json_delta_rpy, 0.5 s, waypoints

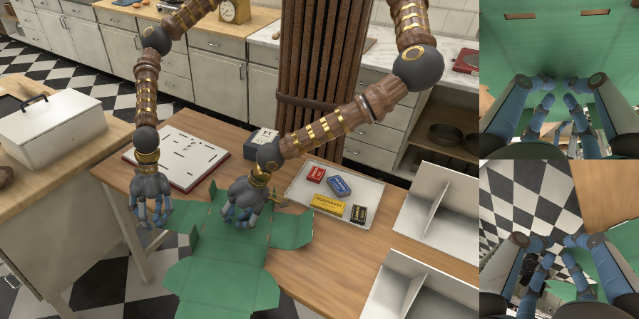R 835 -295 20, 36 11 -93, -26 97 2, 26, tips 0 -25 179, 25 -1 179, -1 21 177, -25 0 179. L 717 -46 25, 14 -35 -93, 59 78 -21, 28, tips 0 23 178, 21 0 177, 0 -25 179, -25 0 179. Base. Camera 1333 276 863, -69 -33 -65, -41 91 -3

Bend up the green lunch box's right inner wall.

{"right": {"position": {"x": 0.2, "y": 3.8, "z": -1.8}, "rotation": {"roll": 8.2, "pitch": 1.7, "yaw": 1.3}, "grip": 0.17, "thumb": {"thumb_x": 0.0, "thumb_y": -0.1, "thumb_z": 0.0}, "index": {"index_x": -1.1, "index_y": 2.1, "index_z": -0.1}, "middle": {"middle_x": 2.1, "middle_y": 7.8, "middle_z": 3.9}, "ring": {"ring_x": -0.3, "ring_y": -0.2, "ring_z": 0.2}}, "left": {"position": {"x": -1.6, "y": 0.4, "z": -9.4}, "rotation": {"roll": -0.3, "pitch": 0.5, "yaw": -0.1}, "grip": 0.21, "thumb": {"thumb_x": 0.0, "thumb_y": 12.6, "thumb_z": 6.1}, "index": {"index_x": 17.1, "index_y": 5.5, "index_z": 7.1}, "middle": {"middle_x": 0.1, "middle_y": -0.7, "middle_z": 0.0}, "ring": {"ring_x": -0.5, "ring_y": -0.2, "ring_z": 0.1}}}
